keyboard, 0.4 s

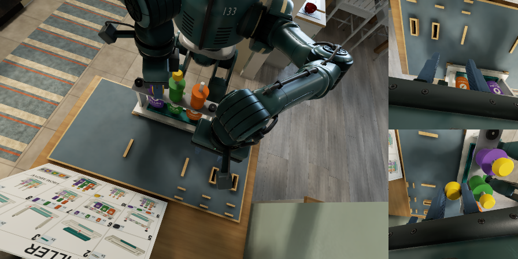R -37 373 268, 0 100 0, -9 0 100, 29. L 101 426 119, 0 100 0, -94 0 34, 50. Base. Camera 1416, 13 91 39, 99 -14 0

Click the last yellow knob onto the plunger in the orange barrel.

R> d87 r16 w34 x27
